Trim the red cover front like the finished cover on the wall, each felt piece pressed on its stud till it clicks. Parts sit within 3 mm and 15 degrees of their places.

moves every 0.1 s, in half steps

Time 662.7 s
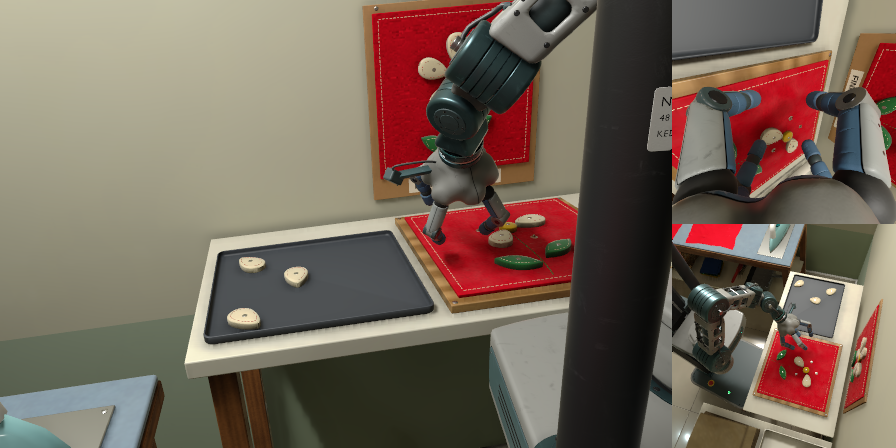C522 R543581459510579560565449557085t500447658i551500657m500551658r449500657e578481395

R404502464497484508500
R404500465497484508500
R402502464497482508500
R404502465497482506500
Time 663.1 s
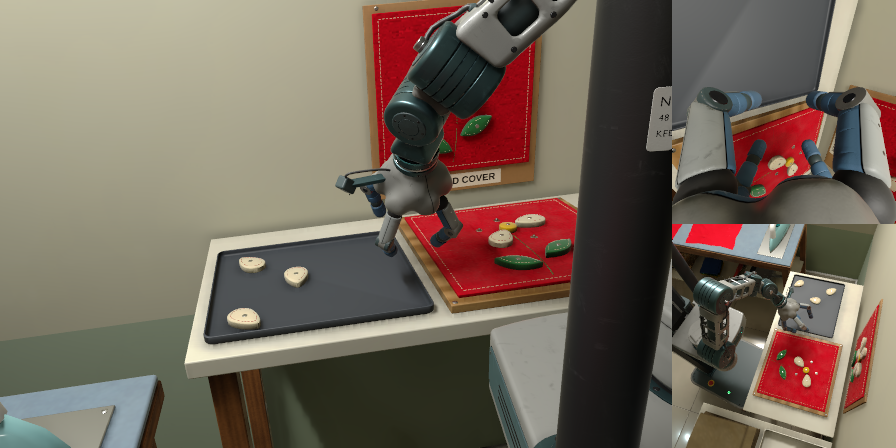C522 R519582450497581558559455567084t500448658i551500657m500551658r449500657e569483395

R404502465497484506500
R404500463499484508500
R404500463499482508500e459518490
R402500464497482506500
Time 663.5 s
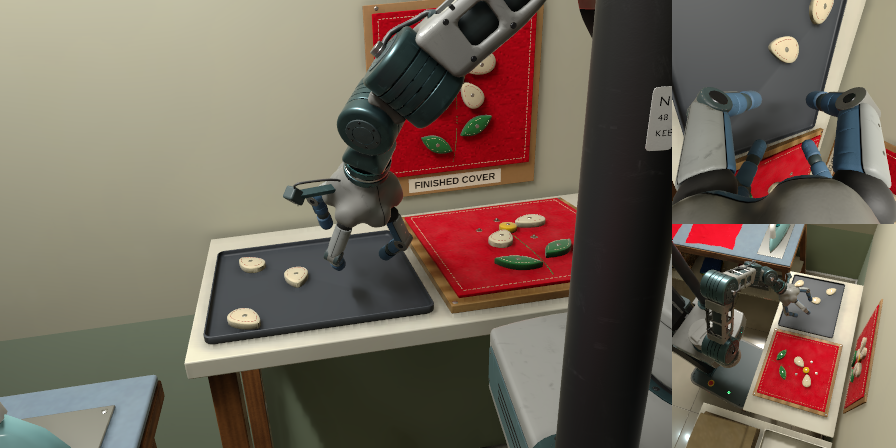C522 R501582443488582556553457573084t500448658i551500657m500551658r449500657e559486393

R404502465497482504500
R402504464498484502500
R402504464498484500500
R402508464498482500500
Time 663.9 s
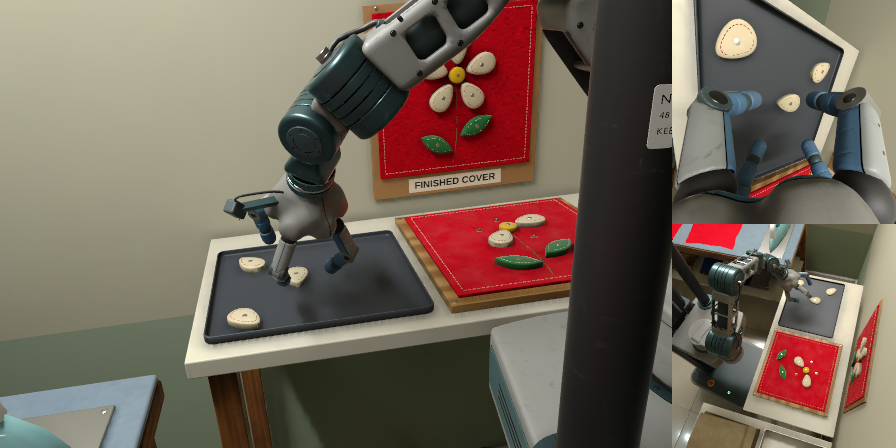C522 R477582434480583552543460581084t500448658i551500657m500551658r449500657e547490392

R402512464498482502500
R410514465498484502500
R422514469498486500500
R440512478500490500500
